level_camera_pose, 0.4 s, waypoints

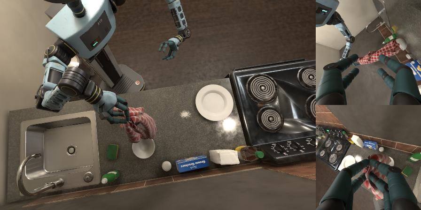R -130 653 101, 56 76 -34, -77 32 -55, 0, tips 19 -5 132, 19 11 132, -19 8 132, -19 -9 132. L 31 1006 546, -62 -16 -76, 39 78 -48, 44, tips 19 30 131, 19 -30 131, -19 -30 131, -19 30 131. Camera 2153, -1 98 21, 100 1 0
R467663275556576466423532445000t500500500i500500500m500500500r500500500 L508752387438484424539578452044t500500500i500500500m500500500r500500500

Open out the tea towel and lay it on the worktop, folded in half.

R468648298558578477421548461000t500528482i500461474m500463473r500538473 L506759383442458430488589457044
